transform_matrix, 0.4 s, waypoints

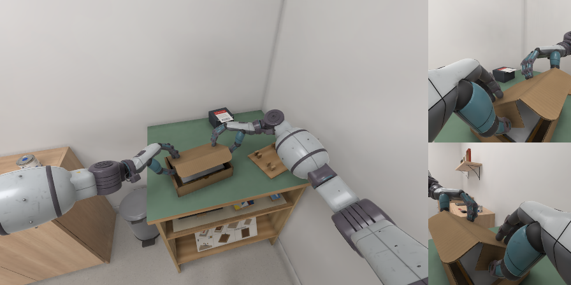R 720 -65 982, -28 58 -76, 51 76 40, 46, tips 21 25 153, 30 90 154, 6 93 155. L 634 136 983, 23 -60 -76, -90 16 -40, 46, tips 22 -25 154, 29 -90 154, 6 -92 155. Base. Head -3 42. Camera 124 -4 1546, 74 -4 -67, -5 -100 0
right matrix: -0.812 0.511 -0.282 0.720 0.277 0.762 0.585 -0.065 0.514 0.397 -0.760 0.982; gripper: 0.046; thumb: 0.021 0.025 0.153; index: 0.030 0.090 0.154; middle: 0.006 0.093 0.155
left matrix: -0.362 -0.902 0.234 0.634 -0.784 0.159 -0.600 0.136 0.504 -0.401 -0.765 0.983; gripper: 0.046; thumb: 0.022 -0.025 0.154; index: 0.029 -0.090 0.154; middle: 0.006 -0.092 0.155
base: 0.000 0.000 0.000
head: -0.051 0.732

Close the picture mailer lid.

right matrix: -0.811 0.512 -0.285 0.720 0.278 0.765 0.581 -0.066 0.515 0.392 -0.762 0.978; gripper: 0.031; thumb: 0.023 0.029 0.152; middle: 0.006 0.089 0.154
left matrix: -0.360 -0.903 0.233 0.635 -0.784 0.157 -0.601 0.136 0.506 -0.399 -0.764 0.979; gripper: 0.031; thumb: 0.023 -0.027 0.154; middle: 0.006 -0.090 0.154
